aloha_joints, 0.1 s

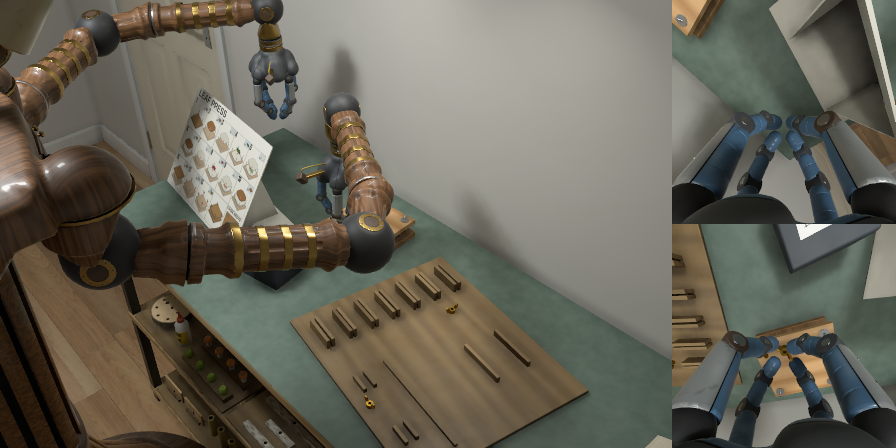R joints 29 76 -83 92 76 -98 28, 723 -82 125, -1 0 -100, 85 53 -1, 29, tips 0 -24 179, 19 0 176, 0 25 179, -20 0 177. L joints 41 95 -89 78 94 -92 42, 804 283 239, 0 0 -100, -100 -8 0, 16, tips 0 18 179, 18 0 179, 0 -18 178, -18 0 179. Torso joints 292. Base. Camera -195 -1207 1193, 49 63 -60, 76 -65 -5
[0.713, 1.652, -1.549, 1.363, 1.644, -1.605, 0.736, 0.08, 0.000, 0.018, 0.179, 0.018, 0.000, 0.179, 0.000, -0.018, 0.178, -0.018, 0.000, 0.179, 0.515, 1.327, -1.441, 1.597, 1.332, -1.703, 0.491, 0.15, 0.000, -0.024, 0.179, 0.019, 0.000, 0.176, 0.000, 0.025, 0.179, -0.020, 0.000, 0.177, 0.292, 0.000, 0.000, 0.000]

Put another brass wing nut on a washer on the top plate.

[0.713, 1.652, -1.548, 1.364, 1.645, -1.605, 0.737, 0.08, 0.000, 0.018, 0.179, 0.018, 0.000, 0.179, 0.000, -0.018, 0.178, -0.018, 0.000, 0.179, 0.416, 1.332, -1.429, 1.530, 1.324, -1.692, 0.520, 0.07, 0.000, -0.020, 0.177, 0.018, 0.000, 0.176, 0.000, 0.020, 0.176, -0.020, 0.000, 0.176, 0.292, 0.000, 0.000, 0.000]
